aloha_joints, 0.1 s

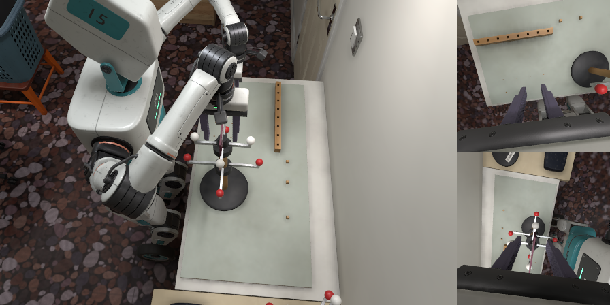R joints 147 32 -102 87 -43 111 -31, 359 -163 474, 0 0 -100, -100 1 0, 61. L joints 116 46 -96 116 -69 93 -111, 380 175 248, 0 0 -100, -1 -100 0, 36. Torso joints 380. Base. Camera 414 -648 1235, -4 50 -87, 100 6 0
[2.019, 0.795, -1.682, 2.018, -1.196, 1.627, -1.931, 0.28, 2.563, 0.565, -1.787, 1.511, -0.742, 1.935, -0.545, 0.47, 0.380, 0.000, 0.000, 0.000]

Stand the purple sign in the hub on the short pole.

[2.019, 0.797, -1.682, 2.018, -1.196, 1.627, -1.933, 0.28, 2.563, 0.682, -1.808, 1.554, -0.798, 1.974, -0.616, 0.47, 0.380, 0.000, 0.000, 0.000]
